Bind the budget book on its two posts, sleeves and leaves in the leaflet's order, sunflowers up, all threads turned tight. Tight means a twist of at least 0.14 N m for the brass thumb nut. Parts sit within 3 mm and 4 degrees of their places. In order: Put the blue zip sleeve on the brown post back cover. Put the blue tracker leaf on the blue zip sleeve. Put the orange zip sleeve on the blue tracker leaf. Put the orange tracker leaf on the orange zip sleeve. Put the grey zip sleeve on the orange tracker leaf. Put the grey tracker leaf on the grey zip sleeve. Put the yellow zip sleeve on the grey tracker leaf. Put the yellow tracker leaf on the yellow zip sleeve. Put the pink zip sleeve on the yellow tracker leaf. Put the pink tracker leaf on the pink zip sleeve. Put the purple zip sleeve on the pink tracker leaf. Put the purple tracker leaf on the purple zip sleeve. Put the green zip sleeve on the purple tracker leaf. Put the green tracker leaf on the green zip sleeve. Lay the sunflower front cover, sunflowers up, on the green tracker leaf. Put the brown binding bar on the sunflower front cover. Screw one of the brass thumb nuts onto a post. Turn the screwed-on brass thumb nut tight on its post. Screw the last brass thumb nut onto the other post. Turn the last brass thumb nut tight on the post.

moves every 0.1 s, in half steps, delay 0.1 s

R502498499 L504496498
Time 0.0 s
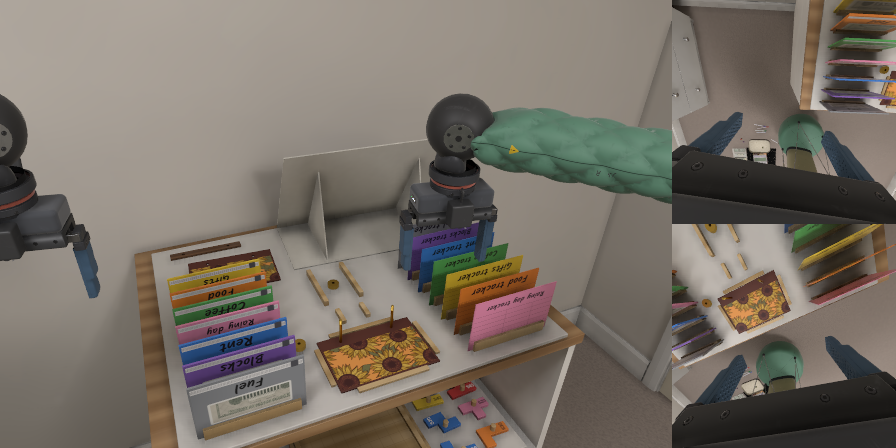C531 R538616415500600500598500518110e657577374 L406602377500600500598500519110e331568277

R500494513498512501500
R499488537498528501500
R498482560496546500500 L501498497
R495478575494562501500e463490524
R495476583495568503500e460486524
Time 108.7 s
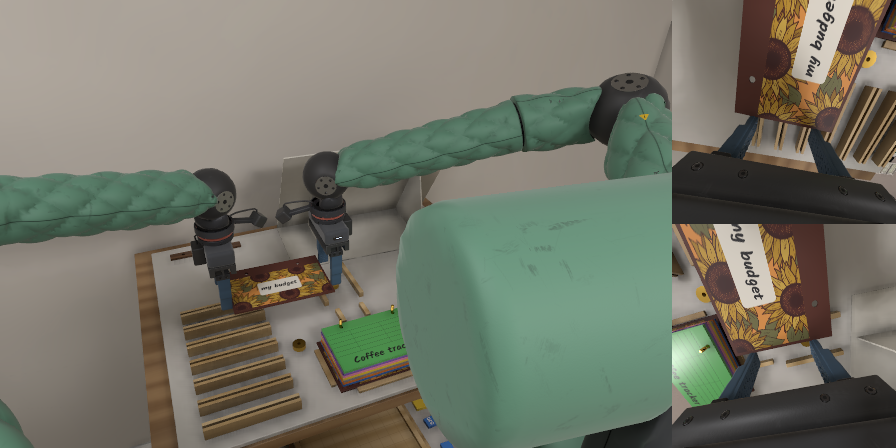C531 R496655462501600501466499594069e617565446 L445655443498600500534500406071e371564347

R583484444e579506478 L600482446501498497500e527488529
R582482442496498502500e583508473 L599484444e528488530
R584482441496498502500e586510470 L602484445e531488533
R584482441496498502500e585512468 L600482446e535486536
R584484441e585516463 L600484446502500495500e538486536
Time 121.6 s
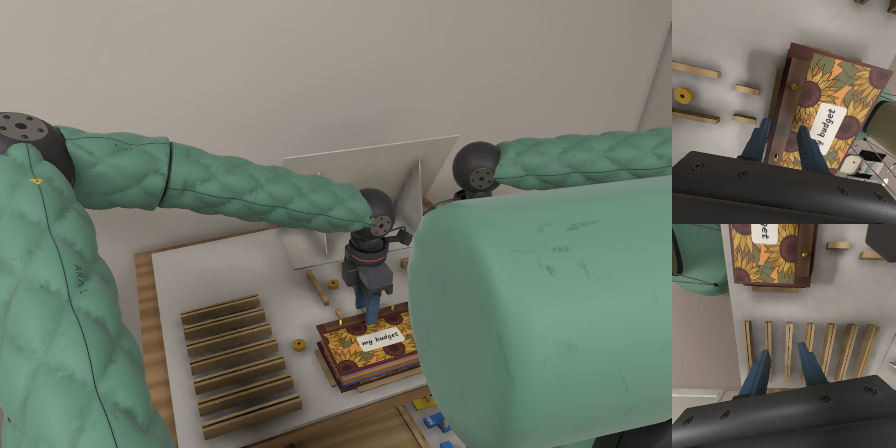C531 R555646448499600500440499580037e677574419 L511660437499600500536500407038e408557380

R413522536 L422468478e442496456
R407522539500500500500 L409484474e434502449
R407522539 L408500473e435514451
R411522537 L413512474e440522455
R414522538 L430526479e452528469
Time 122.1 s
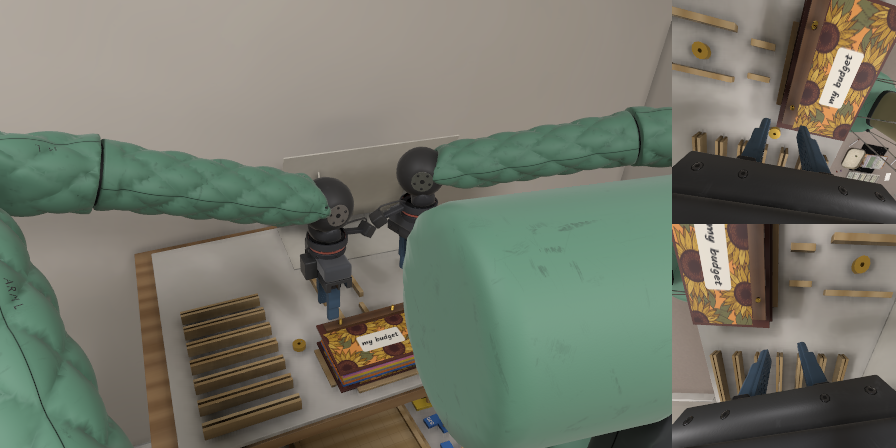C531 R532653458500600500440500580037e653569434 L490654432500600500536500407038e392555366

R410524540 L451546485500498500500e468536488
R410524540 L475552491e488536507
R410522540 L490542494
R414520535e398514535 L498524496
R425520529e408516527
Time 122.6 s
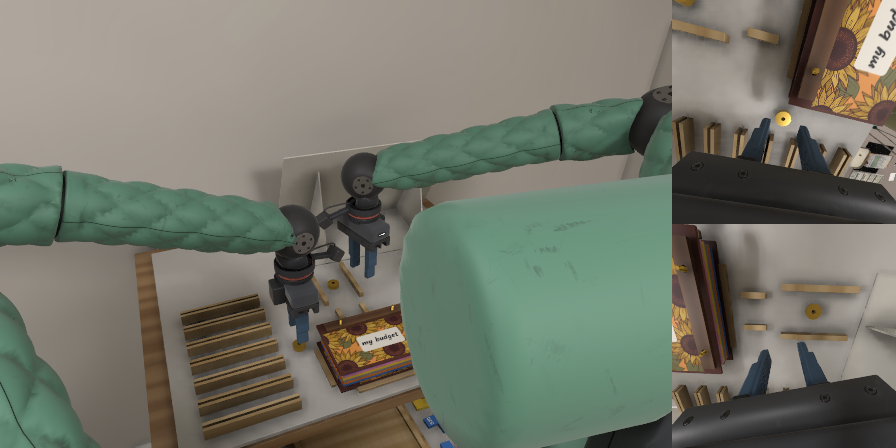C531 R510659468500600500440500580037e627570445 L479665429500600500537500407038e384561362

R443520522 L500498496
R470524512
R490518503
R497508499500500500500
hold
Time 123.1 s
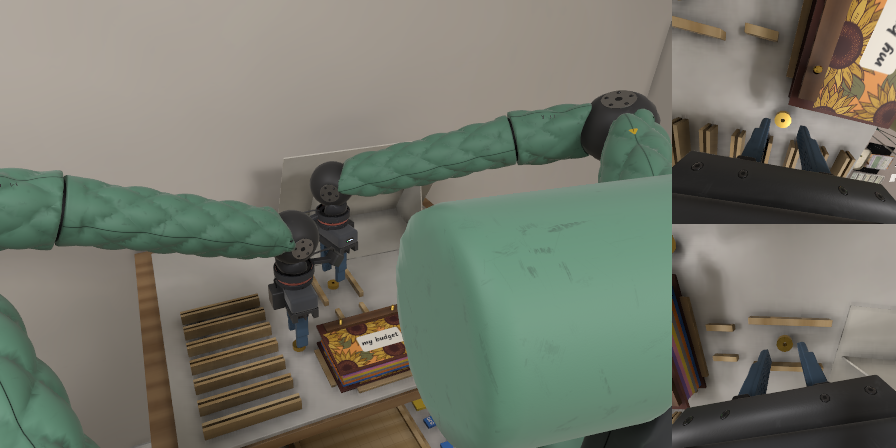C531 R495667475500600500440500580037e614573449 L479667428500600500537500407038e384562362

hold
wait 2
R502496499
hold
R501496497
hold
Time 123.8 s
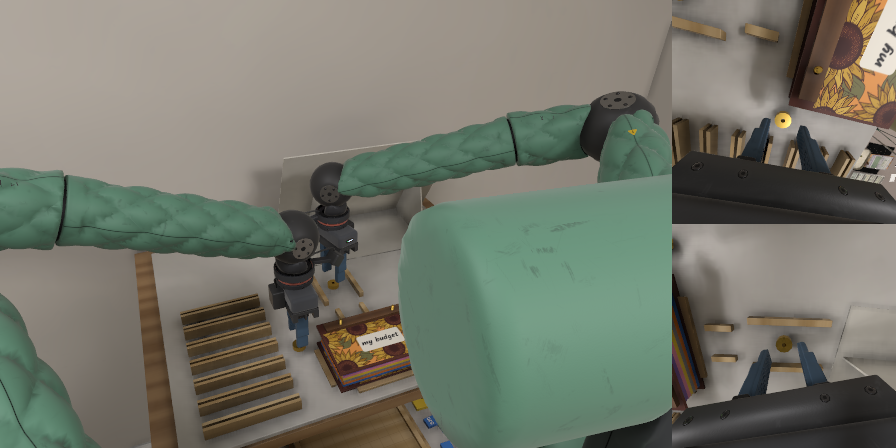C531 R495667475500600500440500580037e614574449 L479667428500600500537500407038e384562362

hold
R499514498
R499532498
R501536497e482524510
R501528497
R501512497
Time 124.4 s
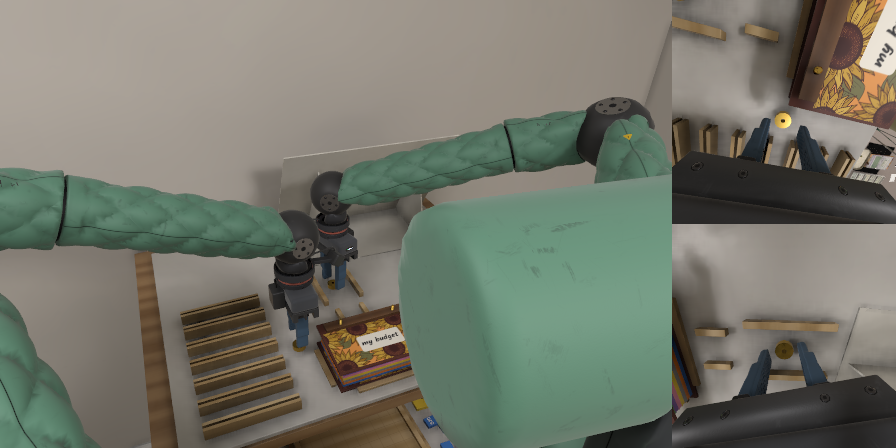C531 R495672475500600500440500580037e613576450 L479667428500600500537500407038e384562362

R501502497
hold
hold
R499496498500500500480
hold
hold
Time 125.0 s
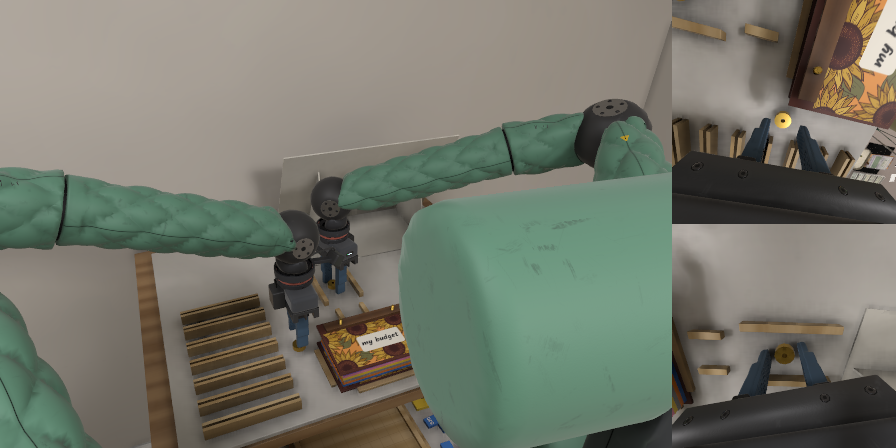C531 R495674475500600500440500580032e612577450 L479667428500600500537500407038e384561362

hold
R501494497
R501480497
R502462495502496499504
R510448485502476499500
R521444475500452500500e521490493
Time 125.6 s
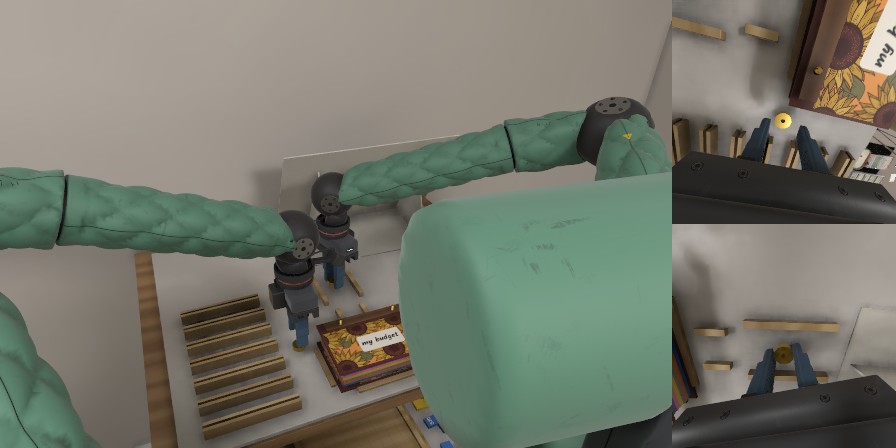C531 R495672475500600500440500580024e613575450 L479667428500600500537500407038e384561362

R529458466498430501500e530496493
R534470459500412500500e533506494
R537478455500404500500e537512493
R535480456500406500500e537514493
R535480456499406498500e536516494
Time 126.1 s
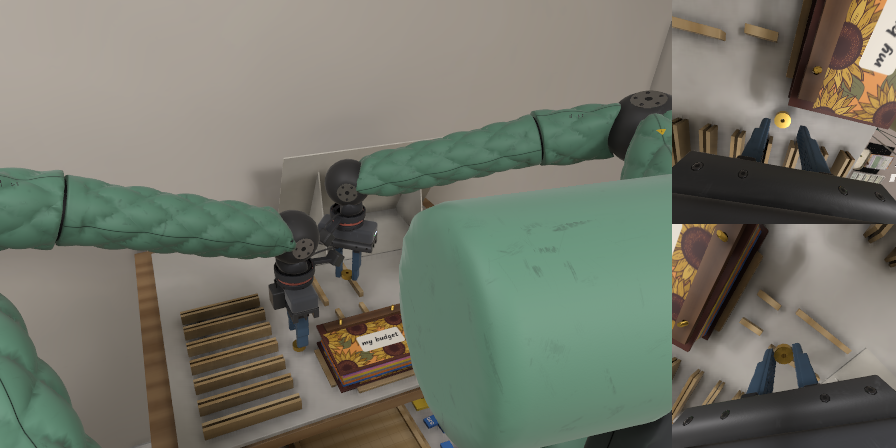C531 R503661465500600500403500523025e625573446 L479667428500600500537500407038e384562362

R536480453499402498500e535512493
R534480454500404500500e532512492
R537480455500406500500e534512491
R537480455499404498500e538514491
R535480456499408498500e531510490
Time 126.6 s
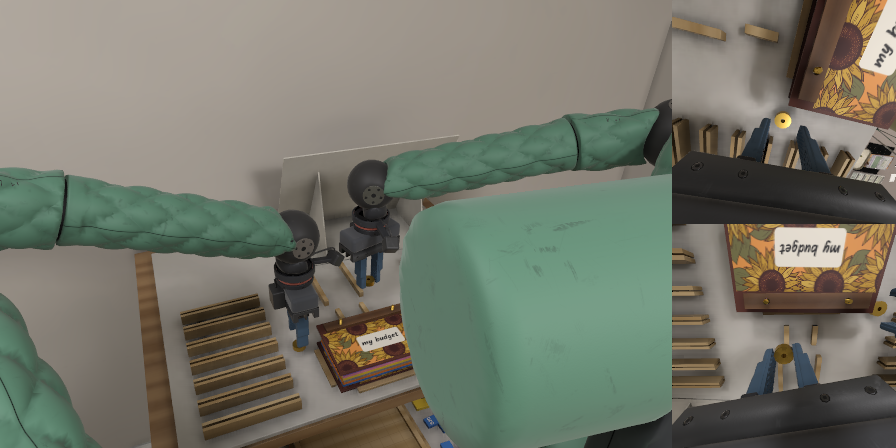C531 R514656454500600500423500437025e637574443 L479667428500600500537500407038e384562362

R534482457499422498500e531510490
R531482461500440500500e528508489
R524486469500466500500
R517488477
R507494487
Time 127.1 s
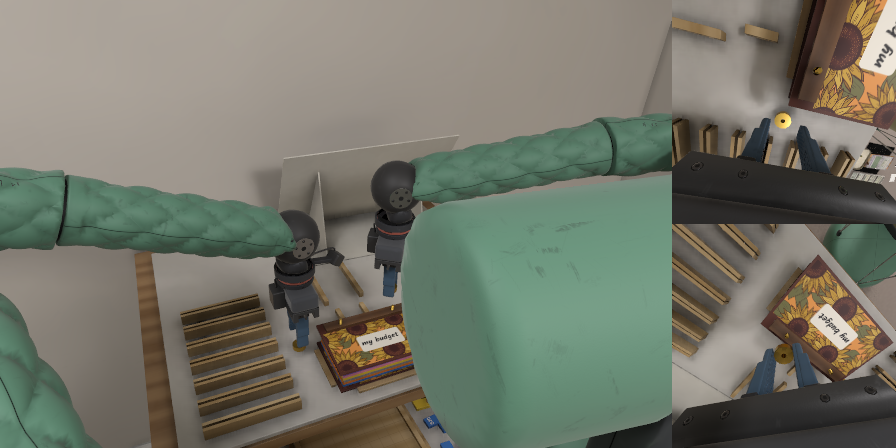C531 R522652444500600501475500403025e647575439 L479667428500600500537500407038e384562362

R502496495
hold
hold
hold
R498518496 L499508498
R498538496 L499520498
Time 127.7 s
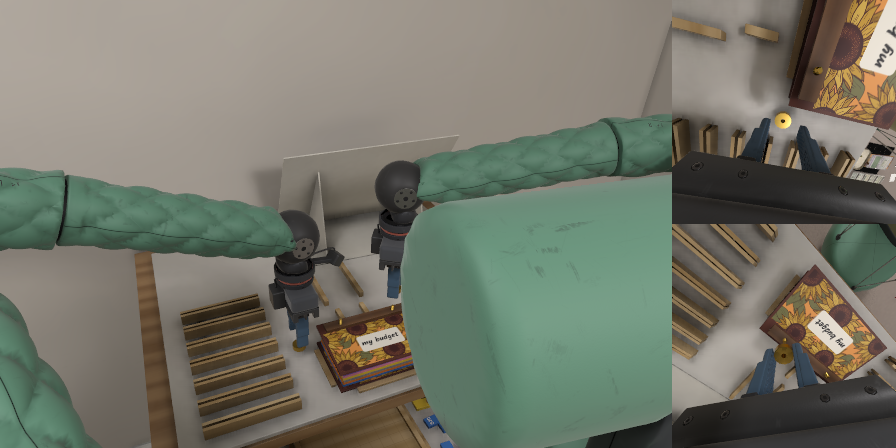C531 R524651442500600500476500403025e648575438 L479667428500600500537500407038e384562362

R498536496 L499526498
R499520498 L499524498
R498514496 L498520496
R498510496 L500514496e507512512
R499504498500500500500 L501506497
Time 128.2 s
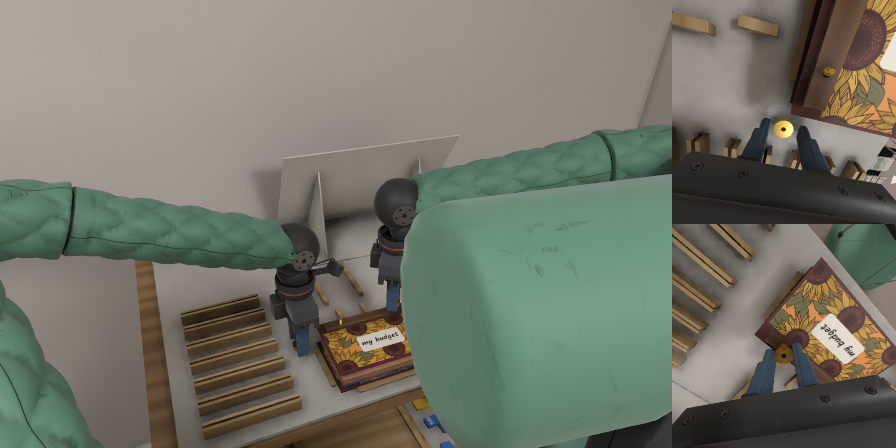C531 R524660442500600500476500403025e647580440 L479673429500600500537500407038e384566364

hold
hold
R501498497500544500500e492492502
R501498497500590500500
R499498498500606500500e490496503
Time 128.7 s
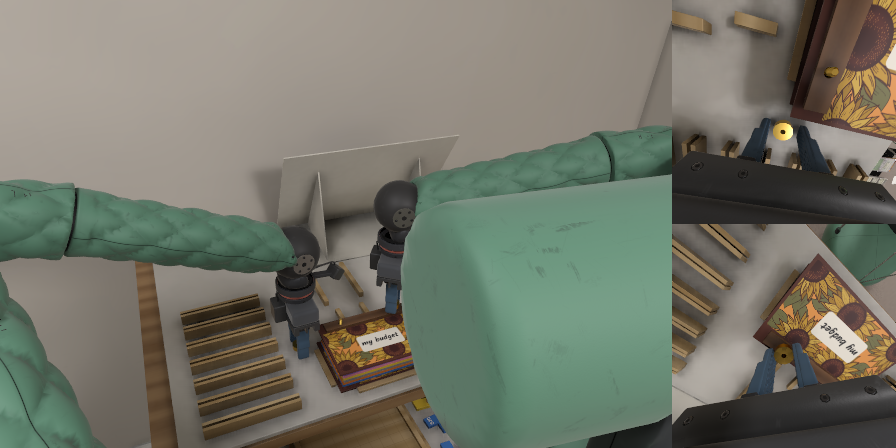C531 R524661442500600500471500404024e647579440 L479675429500600500537500407038e384565365

R499498498500606500500
R499498498500608500500e488494504
R499498498500606500500
R499498498500608500500e486492503
R499498498500606500500
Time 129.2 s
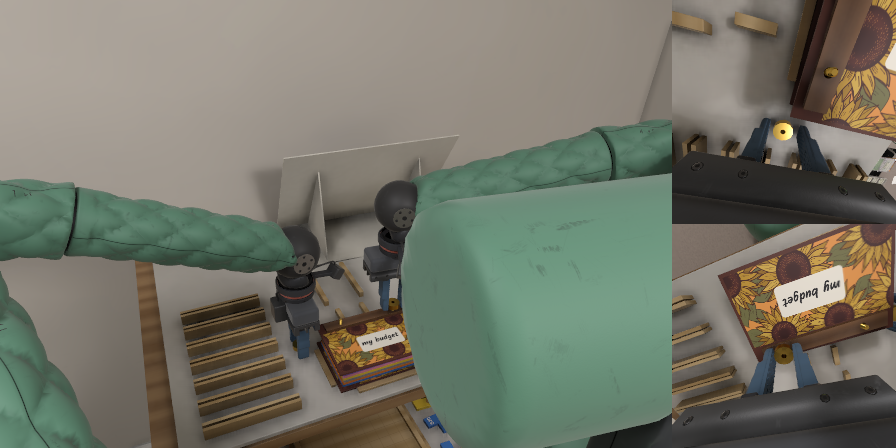C531 R524661442499600500404499473024e647577439 L479674429500600500537500407038e384565365

R499498498500608500500e490494503
R501498497500606500500
R501498497500606500500e488492502
R501498497499606498500
R499498498499606498500e484490504
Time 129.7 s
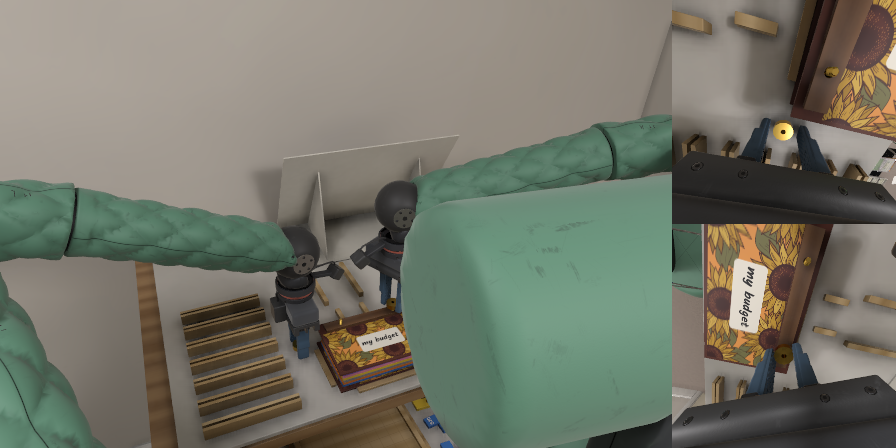C531 R524661442499600500433500575024e646573439 L479675429500600500537500407038e384565365

R499498498500606500500
R499498498502608499500e488492504
R501498497500608500500e488490502
R501498497500608500500
R501498497499606498500e486492503
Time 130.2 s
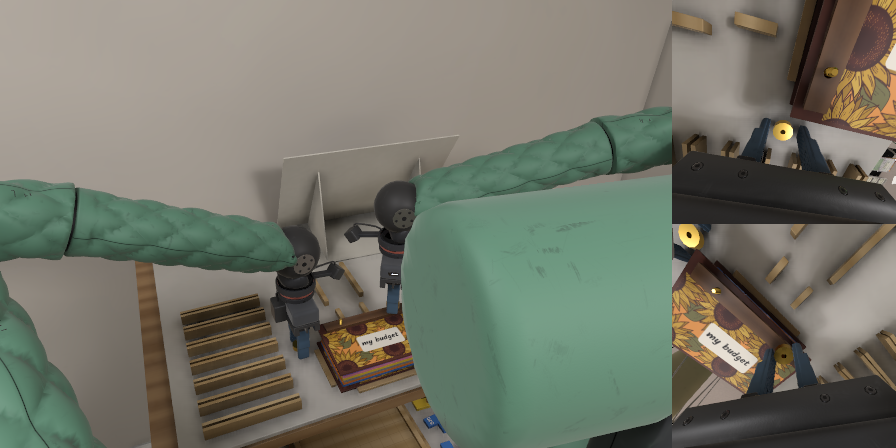C531 R524661442500600500518500598024e645570438 L479675429500600500537500407038e384565365

R499498498499606498500
R499498498500606500500e488488502
R499498498502606499500
R499498498502606499500e481488503
R499498498500606500500
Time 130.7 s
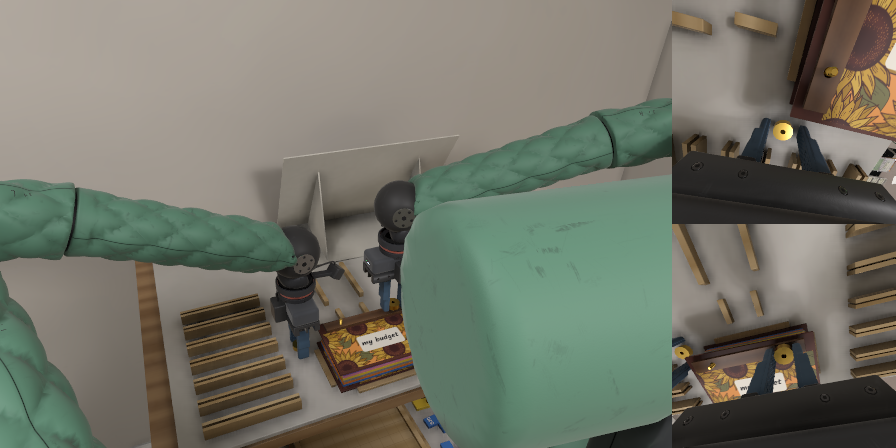C531 R524661442500600500596500526024e644566437 L479674429500600500537500407038e384565365

R499498498500606500500e485486501
R499498498502606499500
R499498498502610499500
R499498498500606500500e485488501
R499498498500600500500
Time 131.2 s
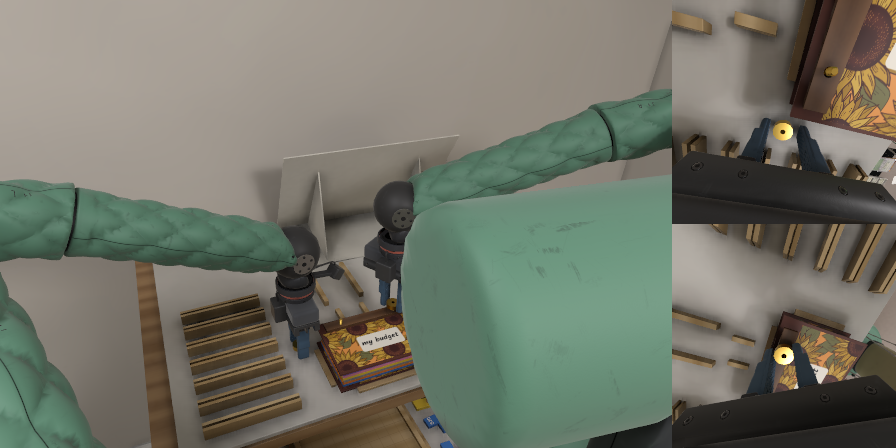C531 R524661442500600500573500432024e642562437 L479675429500600500537500407038e384565365

R499498498502562499500
R499498498502520499500
hold
R499498498500500500500
hold
R499498498500492500510
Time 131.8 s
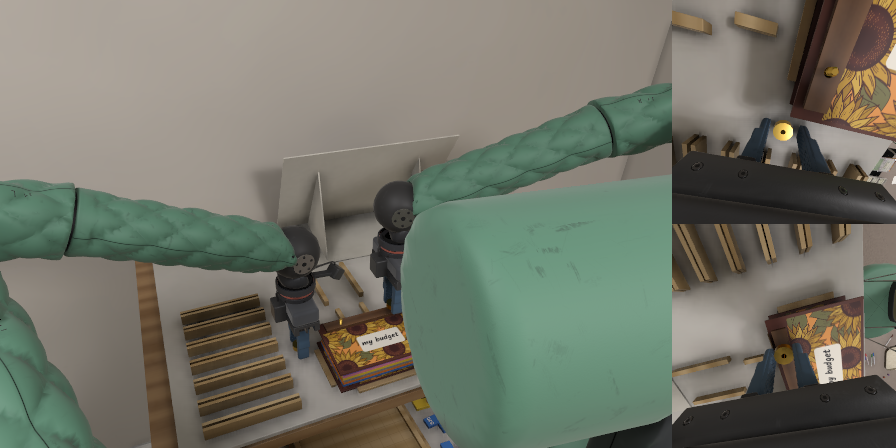C531 R524661442500600500533500406024e641559436 L479675429500600500537500407038e384565365

R499498498500454500508e495510507
R498498496500414500500
R500496496500398500500e499522510
R500498496500394500500
R499496498500394500500e499522510
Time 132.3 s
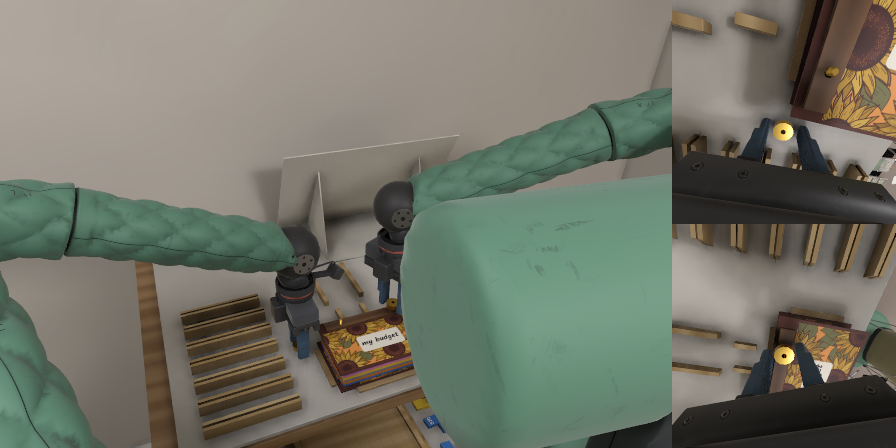C531 R524661442500600500570500429032e642561437 L479675429500600500537500407038e384565365

R499496498500394500500
R499496498500394500500e498522508
R501498497500394500500
R501496497500394500500e499518507
R498496496500392500500
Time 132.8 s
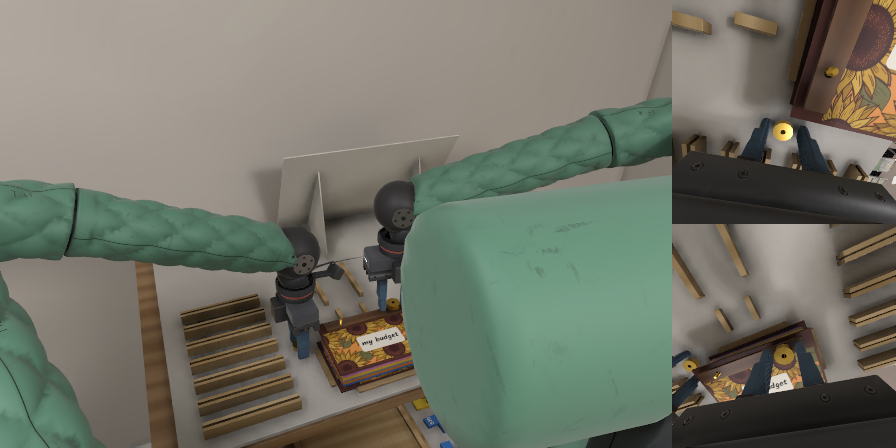C531 R524661442500600500595500531032e644567438 L479675429500600500537500407038e384565364

R496496497500392500500e496518509
R499498498500394500500
R499498498500392500500e495516507
R501498497500392500500
R499496498500392500500e495516507
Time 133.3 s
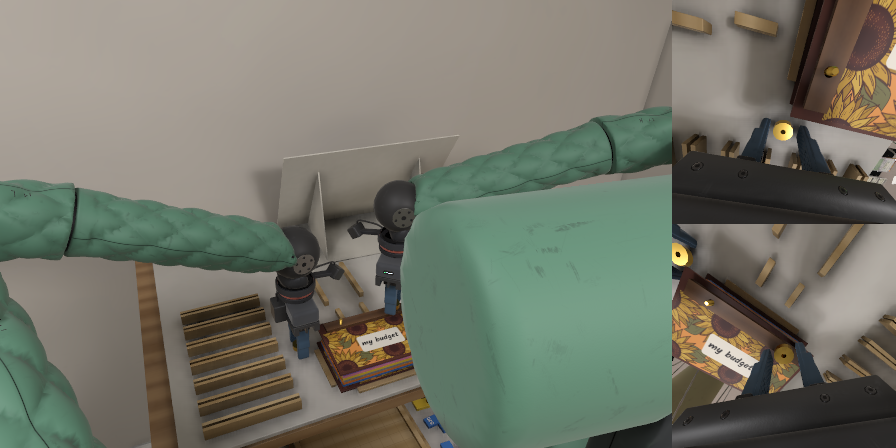C531 R524661442500600500523500597032e645570438 L479675429500600500537500407038e384565365

R499496498500392500500
R498496496500394500500e495516507
R500498496500392500500
R499498498501392502500e498516505
R499496498501394502500
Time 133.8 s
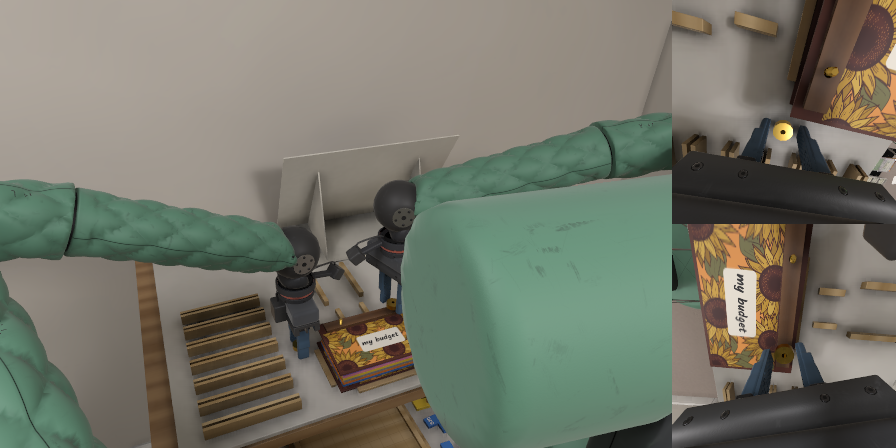C531 R524660442500600499437501577032e646574439 L479675429500600500537500407038e384565365

R498496496502394499500e495514507
R498498496502394499500
R499498498500394500500e494514506
R499498498500394500500
R499496498500394500500e492514507
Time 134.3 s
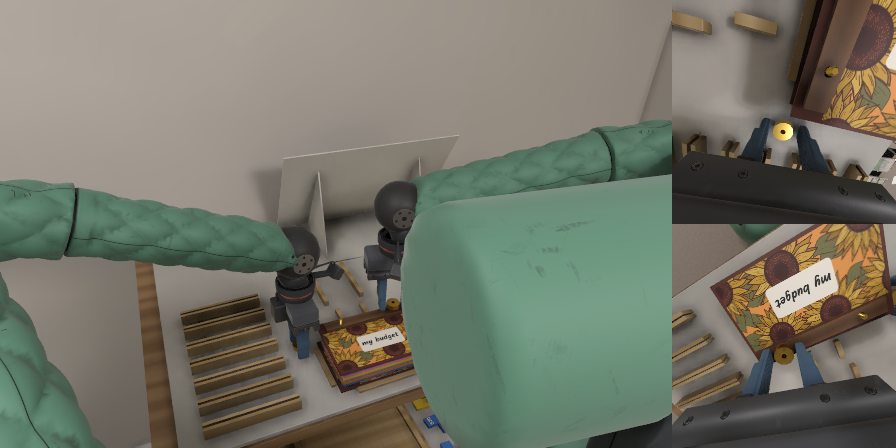C531 R524661442500600500403500477032e647577439 L479675429500600500537500407038e384565364

R501496497500392500500
R498496496500394500500e497516506
R498498496500400500500e494512506
R499496498500440500500
hold
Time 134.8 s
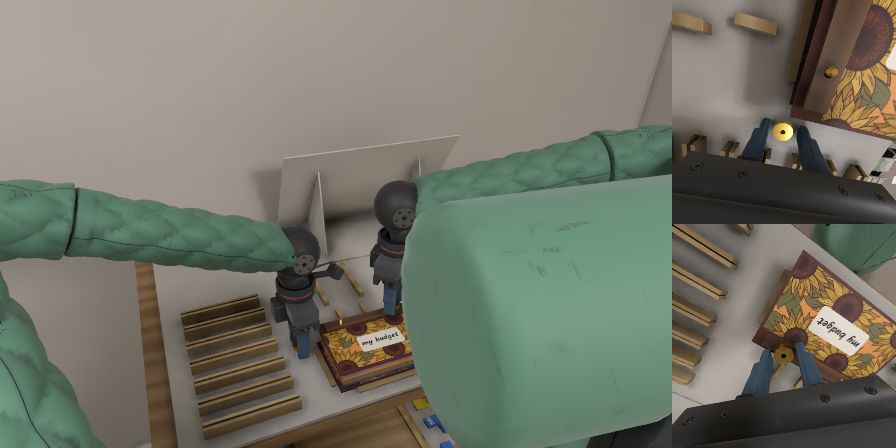C531 R524661442500600500467500406032e647579440 L479675429500600500537500407038e384565364

hold
R499498498500500500500
hold
hold
R498496496500546500484
R498496496500590500500e488496504
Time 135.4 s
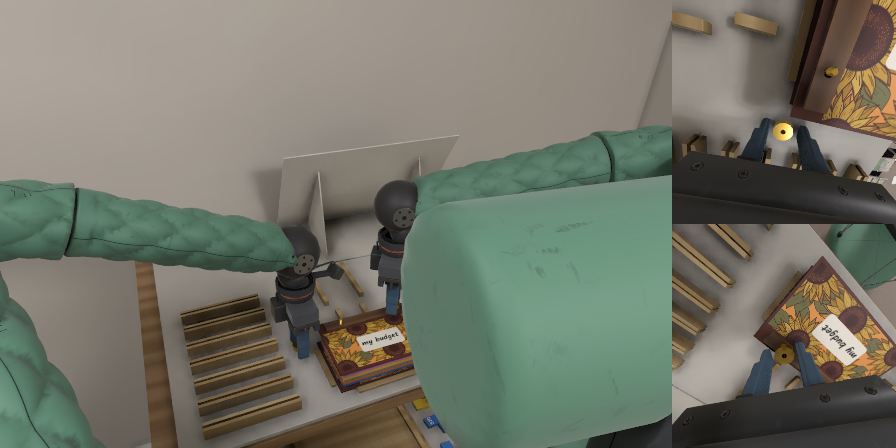C531 R524661442500600500471500404032e647580440 L479675429500600500537500407038e384565364

R501498497502604499500
R499498498502608499500e490492503
R499498498500606500500
R499498498500608500500e490492503
R499498498500608500490
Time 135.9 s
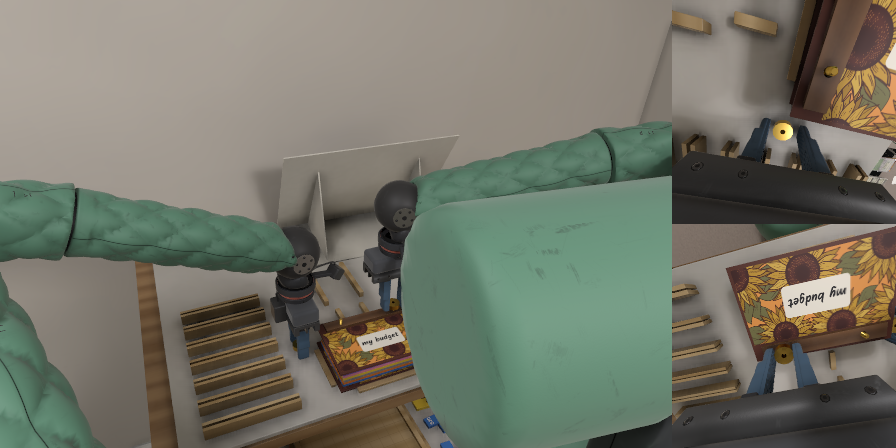C531 R524661442500600500404500473024e647578439 L479675428500600500537500407038e384565364

R499498498502608499500e490492503
R499498498500608500500
R499498498500608500500e490492503
R499498498500608500500
R499498498502606499500e488490504
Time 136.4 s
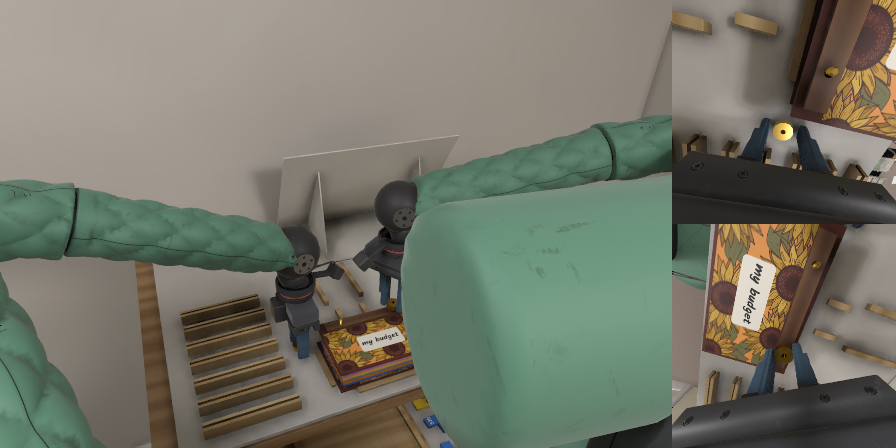C531 R524661442500600500420500560024e646574439 L479675429500600500537500407038e384565364

R499498498500606500500
R499498498500606500500e488492502
R501498497500606500500
R501498497500606500500e488490502
R501498497499608498500
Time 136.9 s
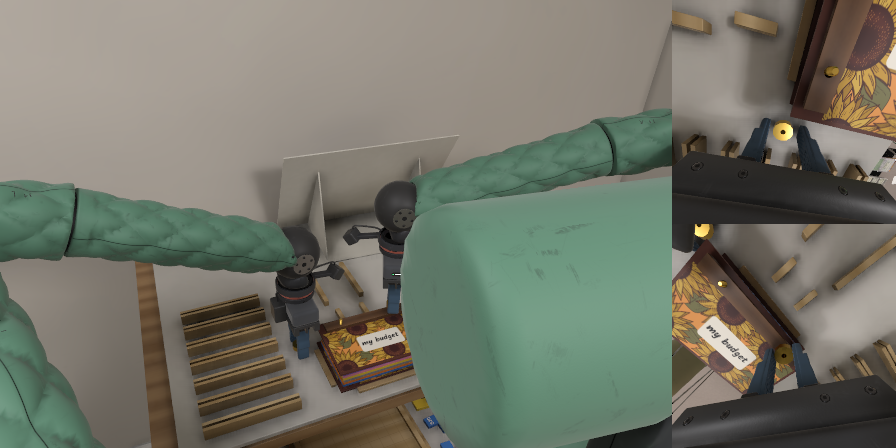C531 R524661442499600500519500598024e646571438 L479675429500600500537500407038e384566365

R499498498499606498500e488490504
R499498498500608500500
R499498498500606500500e488490502
R501498497500608500500
R499498498500608500500e488490502
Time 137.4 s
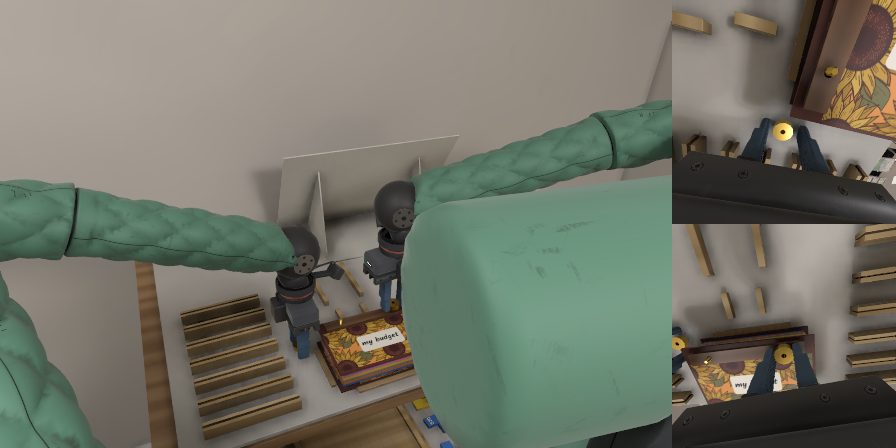C531 R524661442500600500593500536024e644567438 L479675429500600500537500407038e384565365

R499498498500608500500
R499498498502608499500e488486502
R499498498500608500500
R499498498500608500500e485484501
R501498497500608500500
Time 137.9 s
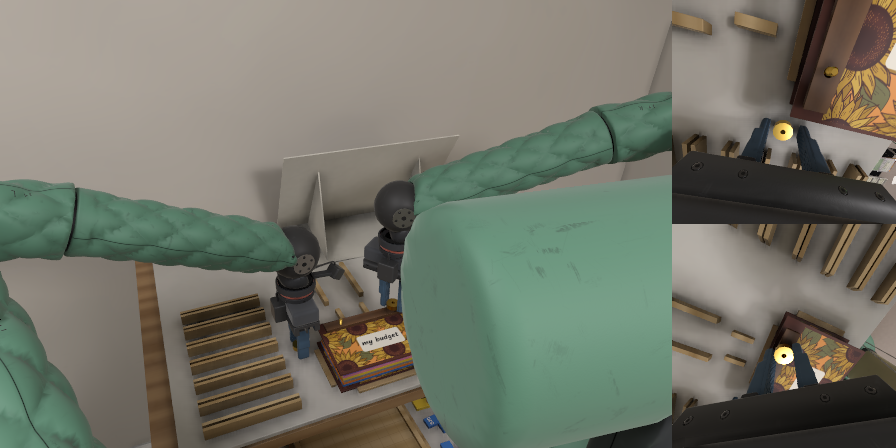C531 R524661442500600499579500439024e643563437 L479675429500600500537500407038e384565365

R499498498502598499500e483486502
R499498498502564499500
R499498498500522500500
hold
hold
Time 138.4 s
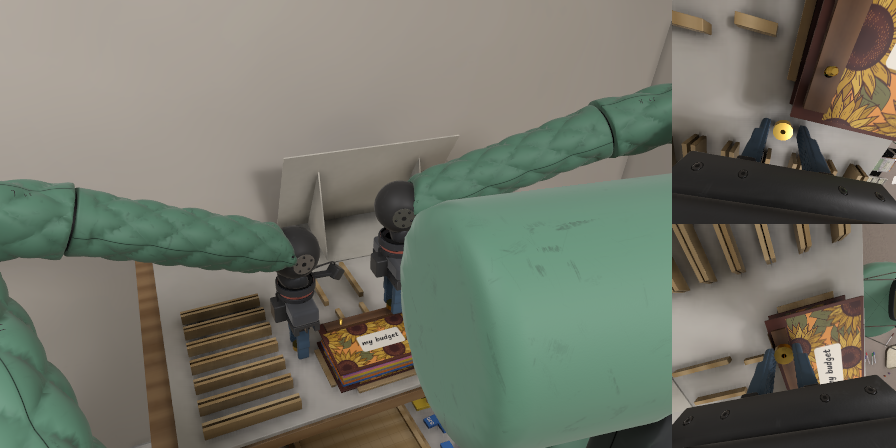C531 R524661442499600500532500405024e642559436 L479675429500600500537500407038e384565365

R499498498502454499510
R499498498502408499509e496520509
R499498498500394500500
R498498496500392500500e499522510
R500496496500392500500
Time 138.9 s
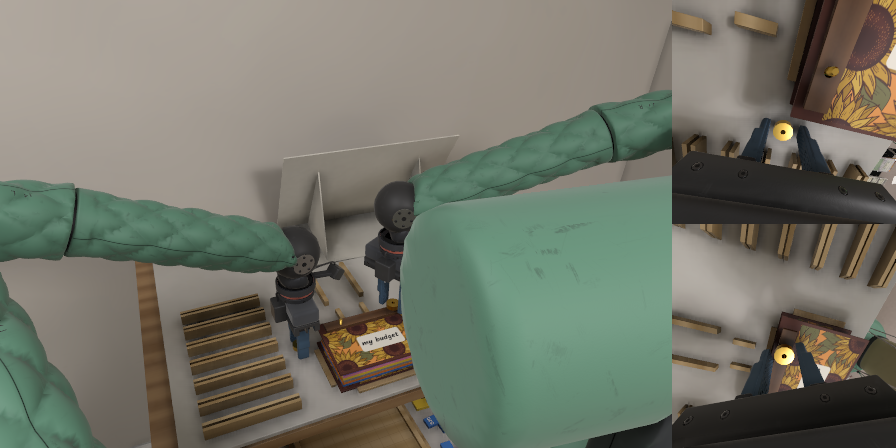C531 R524661442500600500576500435033e643562436 L479675429500600500537500407038e384565365

R500496496500394500500e496520509
R499498498500392500500
R497496499502394499500e494520510
R499498498502394499500
R498498496500394500500e495518507
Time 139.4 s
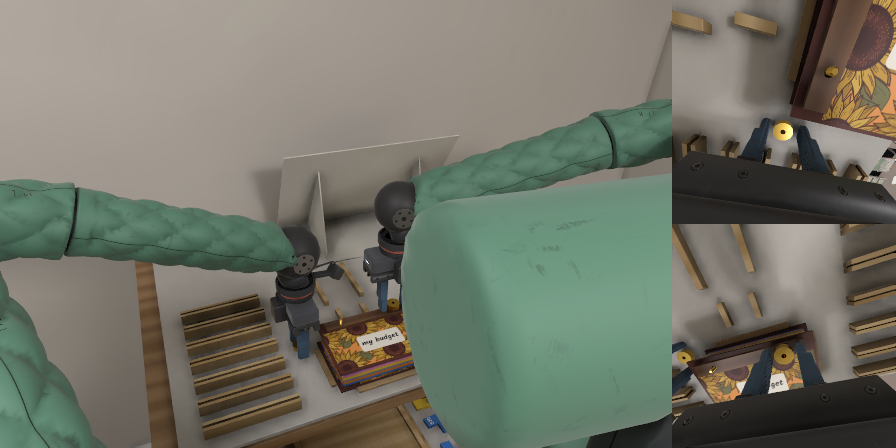C531 R524661442500600500591500541033e644566438 L479675429500600500537500407038e384565365

R501498497500392500500
R499496498500392500500e495518507
R499496498500392500500
R498496496500394500500e493518508
R500498496502394499500
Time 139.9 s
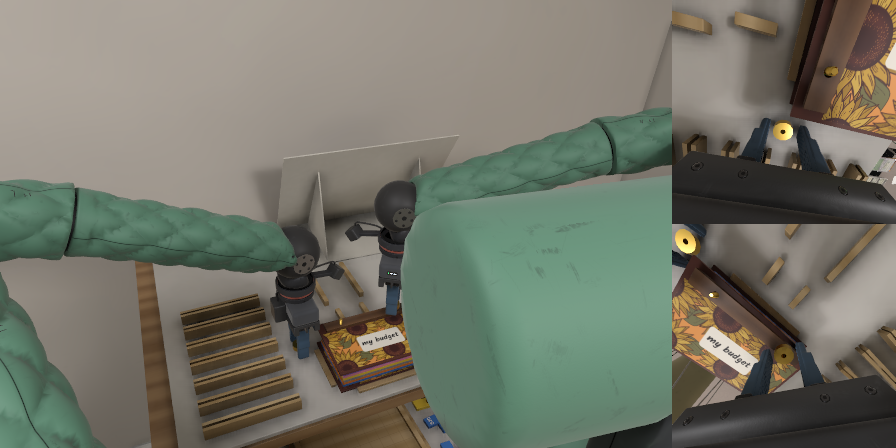C531 R524661442500600500513500599033e645571438 L479675429500600500537500407038e384565364

R499498498502394499500e495516507
R499498498500392500500
R499496498500394500500e495518507
R501498497500394500500
R498496496500396500500e492512507
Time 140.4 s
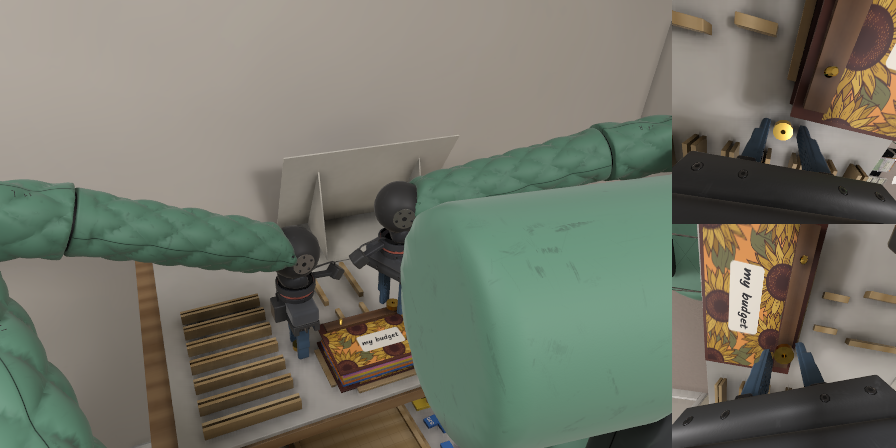C531 R524661442500600500422500563033e646574439 L479674429500600500537500407038e384565364

R498498496500394500500
R499498498500392500500e492514507
R499498498500394500500
R498496496501394502500e496510505
R500496496500392500500
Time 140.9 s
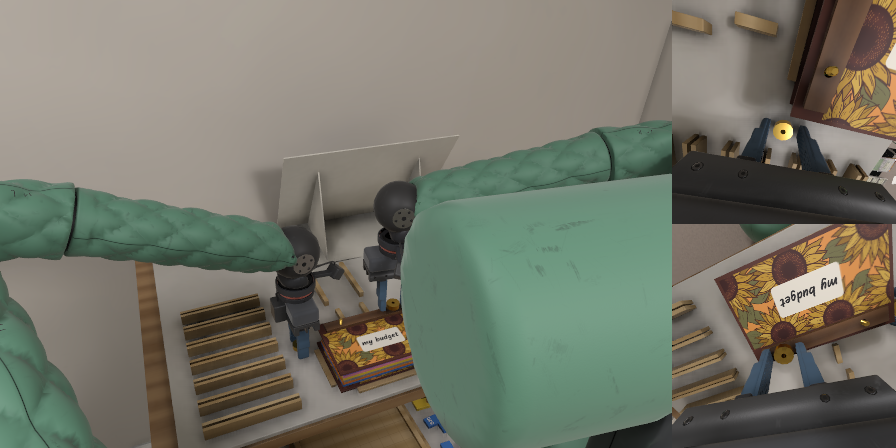C531 R524661442500600500405500467033e647577439 L479675429500600500537500407038e384565365

R499496498502394499500
R499498498500392500500e497516506
R499498498500398500500
R499496498500440500500
R499498498500480500500
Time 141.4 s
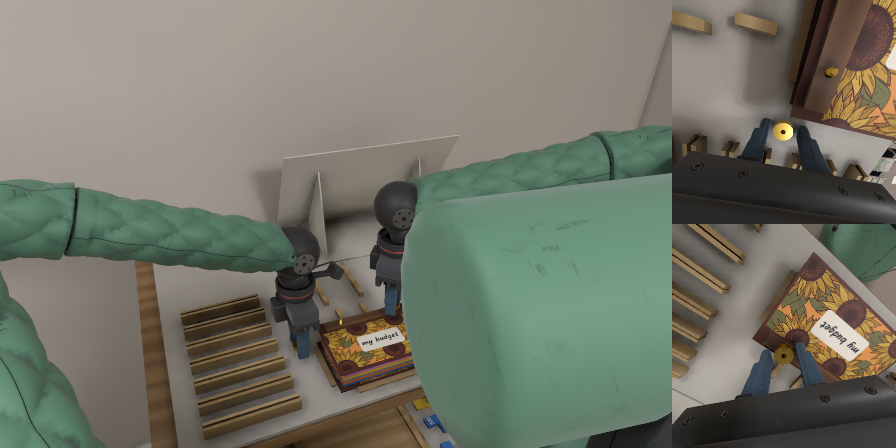C531 R524661442500600500472500404033e647580440 L479675429500600500537500407038e384565365

hold
hold
R500496496500546500483e492496502
R500496496500592500500
R499496498500606500500e492494502
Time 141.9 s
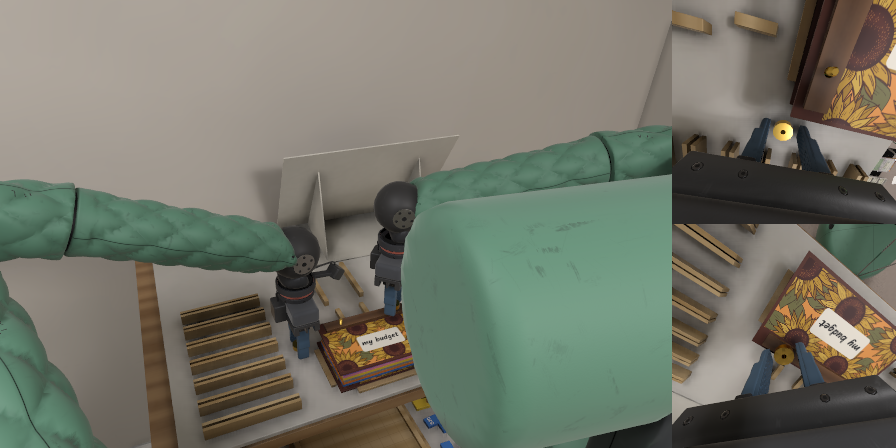C531 R524661442500600500453500412033e647580440 L479675429500600500537500407038e384565364

R499498498500606500500
R499498498502606499500e488494504
R499498498502608499500
R499498498502608499500e488492504
R499498498500606500500
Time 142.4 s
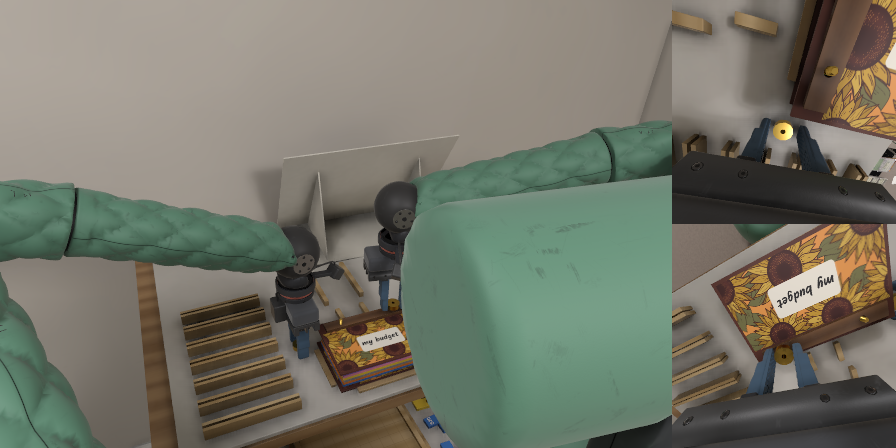C531 R524661442500600500401500483025e647577439 L479674429500600500537500407038e384565364

R499498498500608500500e490492503
R499498498502608499500
R499498498502606499500e486488503
R501498497500608500500
R501498497500606500500e490494503
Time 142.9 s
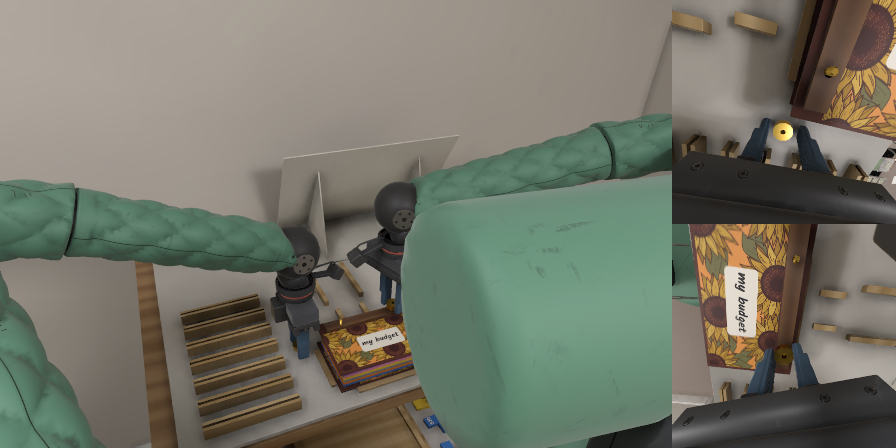C531 R524661442500600500434500575025e646574439 L479675429500600500537500407038e384565365

R501498497500606500500
R501498497500604500500e490494503
R501498497500606500500
R501498497499610498500e486488503
R501498497499606498500
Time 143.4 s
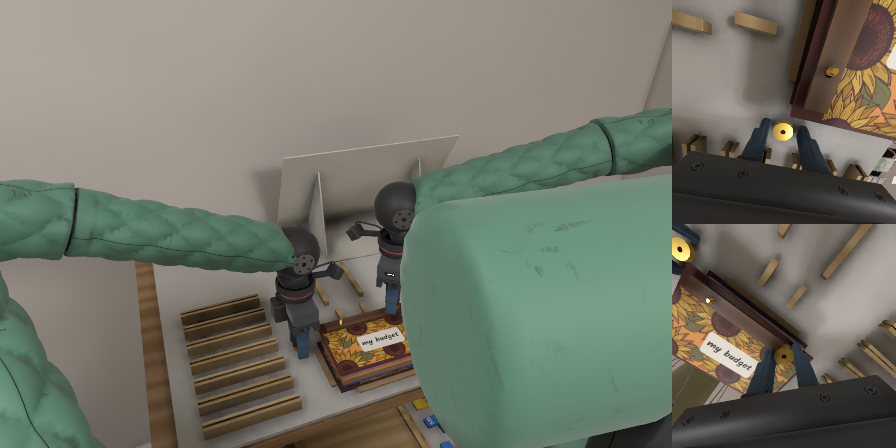C531 R524661442500600500538500592025e645571438 L479675429500600500537500407038e384565365

R500498496500608500500e488490502
R500498496500606500500
R500498496500608500500e488488502
R500498496500606500500
R500498496500608500500e483488502
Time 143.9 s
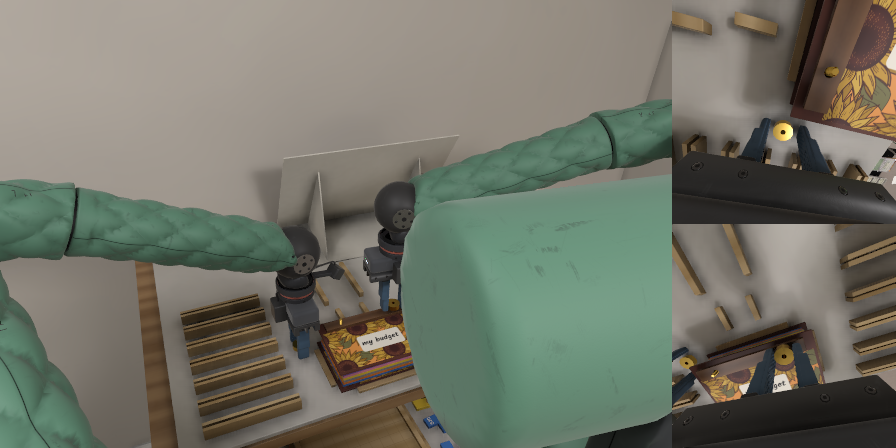C531 R524661442500600500599500516025e644567438 L479675429500600500537500407038e384565365

R500498496500608500500
R500498496500608500500e485488501
R498498496500606500500
R498498496500604500500e486490503
R498498496500598500500
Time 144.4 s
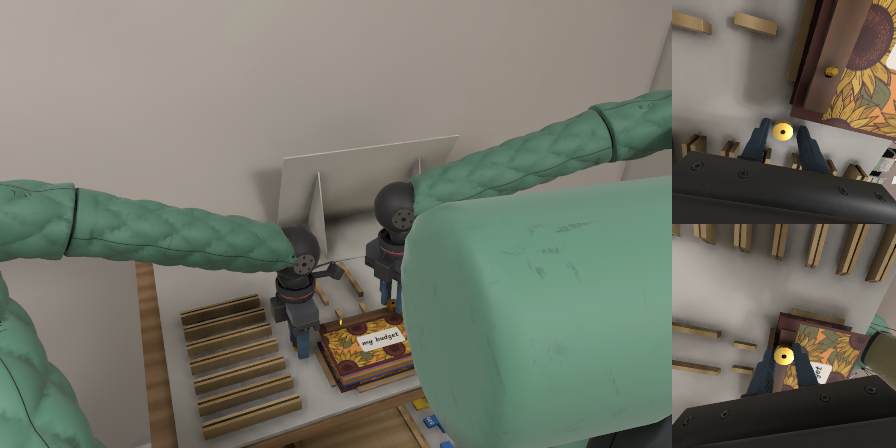C531 R524661442500600500565500424025e642562437 L479675429500600500537500407038e384565364

R498498496500562500500e486492503
hold
hold
R498498496500500500500
hold
hold
R499498498500500500500
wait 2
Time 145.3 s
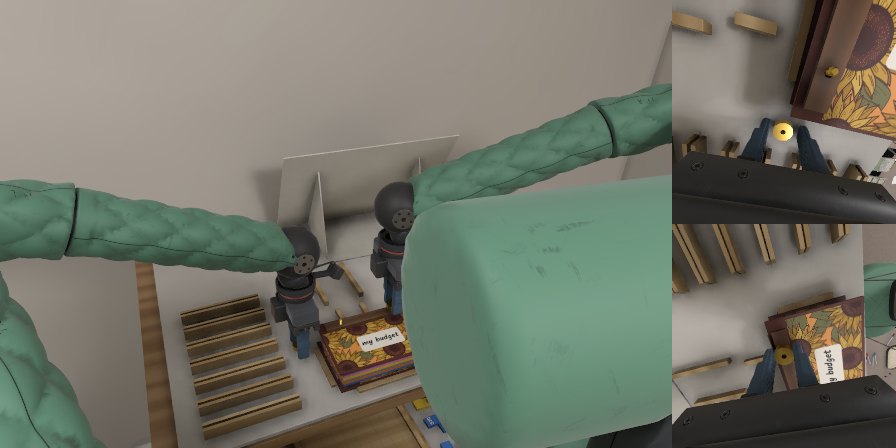C531 R524661442500600500532500405025e641559436 L479675429500600500537500407038e384565365

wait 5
R499498498500492500510
R498498496500458500508
R498498496500422500500e496520509
R498498496500402500500
R498496496500396500500e499522510
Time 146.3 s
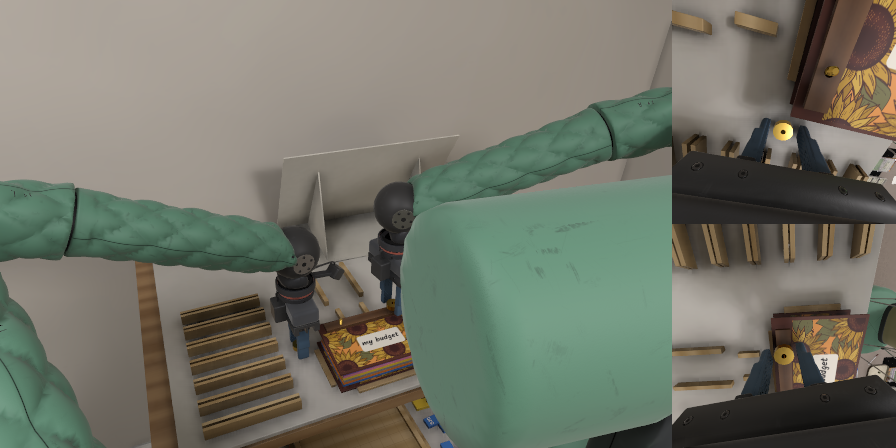C531 R524661442500600500560500420033e642561436 L479675429500600500537500407038e384565365

R499496498500394500500
R499496498500392500500e499522510
R499498498500394500500
R499496498500394500500e498520508
R501498497500392500500
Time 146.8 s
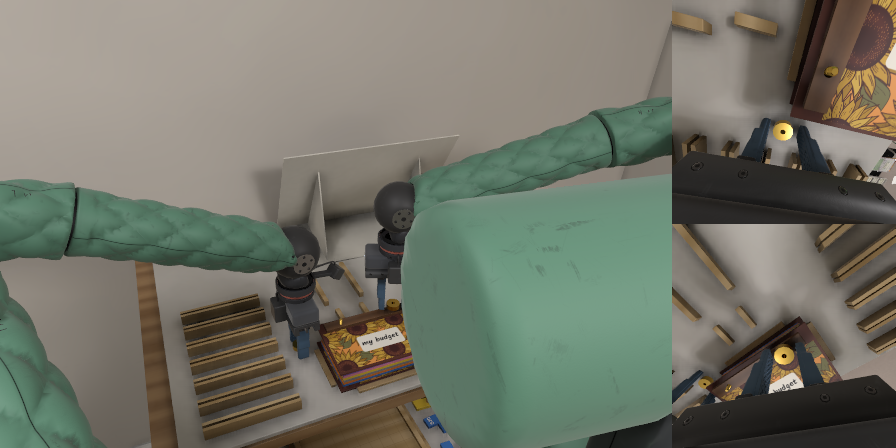C531 R524661442500600500600500497033e644566438 L479674429500600500537500407038e384565365

R498498496500394500500e493518508
R498498496500394500500
R499496498500394500500e495516507
R499498498500396500500
R499498498502394499500e498518508
